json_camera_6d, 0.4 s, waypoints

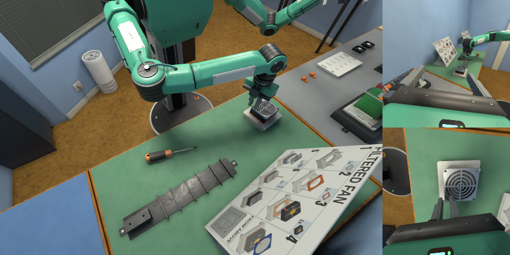R 254 -95 718, 4 56 83, 71 57 -42, 16. L 569 -461 658, -43 84 -33, -84 -24 48, 110. Base. Camera 630, -4 -56 -83
{"right": {"position": [0.254, -0.095, 0.718], "rotation": [0.701, -0.607, 0.375, 0.712, 0.565, -0.417], "gripper": 0.016}, "left": {"position": [0.569, -0.461, 0.658], "rotation": [-0.327, -0.484, -0.812, -0.844, -0.237, 0.482], "gripper": 0.110}, "base": [0.000, 0.000, 0.000]}

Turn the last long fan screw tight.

{"right": {"position": [0.254, -0.095, 0.718], "rotation": [-0.211, -0.803, 0.557, 0.977, -0.197, 0.087], "gripper": 0.016}, "left": {"position": [0.569, -0.461, 0.658], "rotation": [-0.329, -0.484, -0.811, -0.843, -0.237, 0.483], "gripper": 0.110}, "base": [0.000, 0.000, 0.000]}
